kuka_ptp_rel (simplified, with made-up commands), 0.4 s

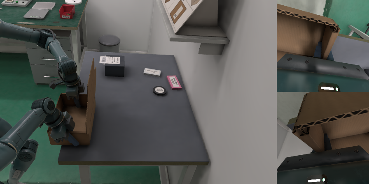R joints 64 33 -88 108 -141 79 -100, 480 -99 842, 46 0 -89, 1 100 1, 9. L joints 57 35 -73 102 -123 88 -119, 458 131 839, 14 -1 -99, 2 100 -1, 11. Torso joints 402. Base. Camera 637 -713 1605, 9 77 -63, 100 -6 8

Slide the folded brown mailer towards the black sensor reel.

R: PTP_REL {A1 0.01, A2 -0.05, A3 0.00, A4 0.02, A5 -0.02, A6 0.08, A7 0.03}
R: GRIP(7.4)
L: PTP_REL {A1 0.10, A2 0.52, A3 0.10, A4 -0.11, A5 0.57, A6 -0.03, A7 -0.86}
L: GRIP(7.6)
